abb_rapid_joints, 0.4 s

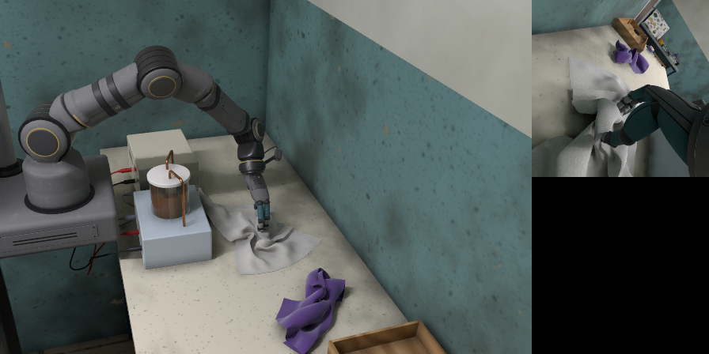R joints 14 55 27 88 116 -69 -41, 514 -55 41, 0 1 -100, -9 -100 -1, 49, tips 13 9 105, 17 70 106, 3 72 105. Torso joints 582. Base. Camera 139 -1168 836, 28 82 -50, 95 -31 4
MoveAbsJ [13.6,54.8,26.5,87.9,115.8,-69.1,-40.8], vmax, fine, tool0;
g_MoveTo 49.5;
Set_thumb [12.8,9.1,104.6];
Set_index [17.4,70.0,105.5];
Set_middle [3.5,72.4,105.1];
Set_torso [582.5];
Set_base [0.0,0.0,0.0];

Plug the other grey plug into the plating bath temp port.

MoveAbsJ [12.7,58.3,25.3,86.5,114.3,-67.5,-39.0], vmax, fine, tool0;
g_MoveTo 49.6;
Set_thumb [12.8,8.3,104.6];
Set_index [17.4,70.3,105.6];
Set_middle [3.4,70.9,105.1];
